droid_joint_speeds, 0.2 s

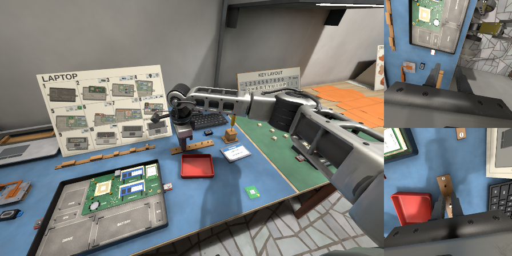R joints 80 25 -85 82 -100 89 -33, 499 -103 28, 1 0 -100, 100 0 1, 15. L joints 125 79 -101 133 -69 102 -34, 289 289 195, 0 0 -100, -100 -1 0, 37. Torso joints 301. Base. Head -17 39. Camera 122 -25 424, 74 -23 -63, -29 -96 0

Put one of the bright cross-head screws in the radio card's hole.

[0.00, 0.00, 0.00, 0.00, 0.00, 0.00, 0.00, 1.00, 0.00, 0.00, 0.00, 0.00, 0.00, 0.00, 0.00, 0.67, 0.000, 0.000, 0.000, 0.00, 0.00, 0.00]
